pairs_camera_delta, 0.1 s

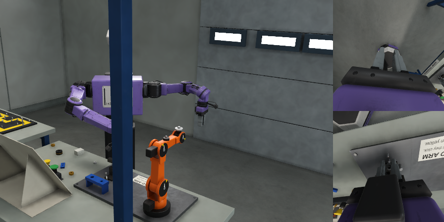R -261 312 1814, -3 95 31, 82 19 -53, 18. L 229 84 2078, -3 95 30, -49 25 -84, 26. Base. Camera 925, 3 -95 -31

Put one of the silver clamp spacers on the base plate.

R: position x=-1 y=+3 z=+1 grip=-18 | L: position x=+0 y=+0 z=+0 | base forward=+0 left=+0 turn_left=+0.0
